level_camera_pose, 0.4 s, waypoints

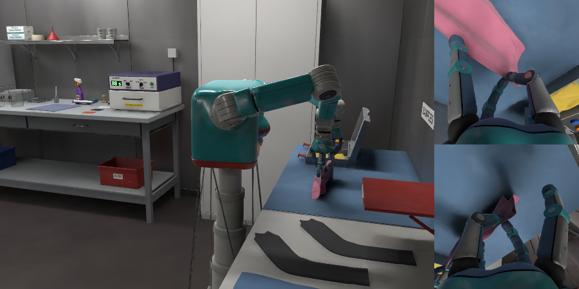R 416 506 1552, -1 100 0, -93 -1 38, 0, tips 0 -15 122, 75 0 122, 0 -3 117, -76 0 122. L 519 504 1773, 0 100 0, -93 0 37, 0, tips 0 8 121, 84 0 118, 0 -5 120, -76 0 122. Base. Camera 628, 0 25 97, 100 1 0
R604627638499600500407499538000t500500500i500500500m500500500r500500500 L630626693500600500407500537000t500500500i500500500m500500500r500500500 B500500500

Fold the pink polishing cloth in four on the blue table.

R614637634499600500407499537000t500511494i501500500m500492494 L640637689500600500407500537000t500493496i501500500m500513492
